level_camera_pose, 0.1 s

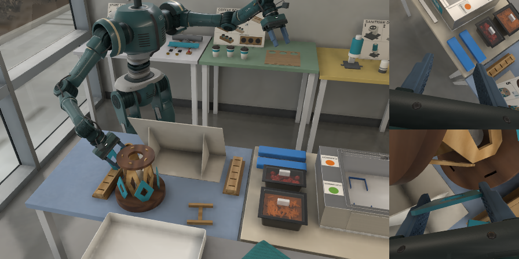R -321 917 1150, 62 78 4, -60 51 -61, 68. L 377 541 1493, 33 77 -55, -85 -1 -52, 58. Base. Camera 1055, -1 56 83, 100 2 0
R420729537562578504440551439068 L594635623533577445415499448058 B500500500

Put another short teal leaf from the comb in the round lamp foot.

R420734532561578513449551431058
